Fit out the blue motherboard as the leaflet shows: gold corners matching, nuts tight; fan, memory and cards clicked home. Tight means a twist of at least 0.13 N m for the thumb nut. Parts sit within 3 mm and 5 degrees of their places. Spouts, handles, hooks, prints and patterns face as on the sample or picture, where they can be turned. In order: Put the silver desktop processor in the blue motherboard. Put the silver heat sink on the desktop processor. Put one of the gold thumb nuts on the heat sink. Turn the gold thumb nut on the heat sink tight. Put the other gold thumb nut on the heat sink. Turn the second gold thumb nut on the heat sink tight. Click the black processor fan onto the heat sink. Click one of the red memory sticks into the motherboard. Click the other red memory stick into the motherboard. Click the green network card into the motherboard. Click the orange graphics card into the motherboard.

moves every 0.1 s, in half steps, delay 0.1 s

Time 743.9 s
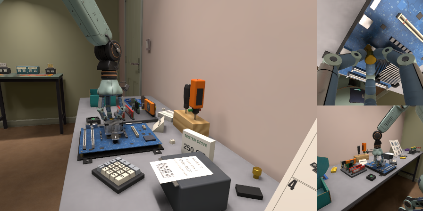C514 R458559424504599489540488409015t500485646i515506646m488508646e420435382

R503496501499534498500t500520489i474488483m523484483
R503496501499526498500
R503496501500512500500i473491483m521482483
R503496501500504500500
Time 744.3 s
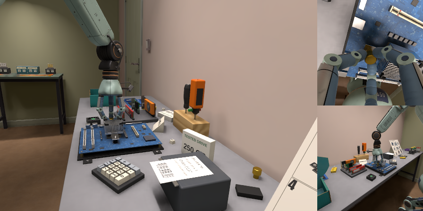C514 R458559425502599488519488403015t500485646i515505645m489511646e420436383

Rt500519489i473492484m520480483
hold
R503496501500502500500t500527483i464488473m528475472
R504496503499506498500t500529481i462486470m531474469
R504496503499510498500t500529480i462487469m531473468
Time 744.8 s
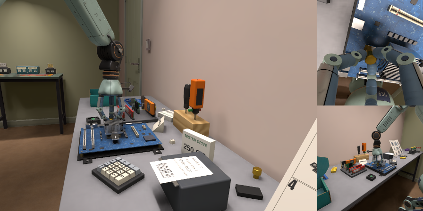C514 R458559425502599488517488402014t500485645i515505645m489510646e421436383

R503496501499516498500i462487469
R504496500499522498500i461487469m530472467
R504496500500526500500i461488469
R504496500500522500500m530471467
